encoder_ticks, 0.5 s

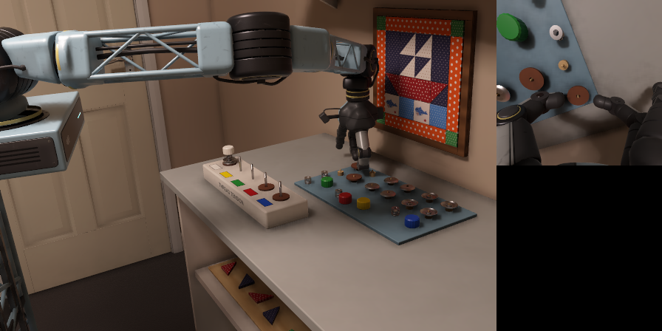R joints 19 89 75 70 -84 76 -29, 864 202 27, 0 0 -100, 18 98 0, 47, tips 0 -37 158, 30 124 157, 0 34 160, -30 124 157. Torso joints 572. Base. Camera 351 -1066 541, 15 93 -35, 98 -19 -8
2260,3061,2902,2847,1094,2914,1721,47,0,-37,158,30,124,157,0,34,160,-30,124,157,572,0,0,2048

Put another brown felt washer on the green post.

2258,3064,2898,2845,1093,2909,1720,46,0,-35,158,30,124,157,0,32,160,-30,124,157,572,0,0,2048
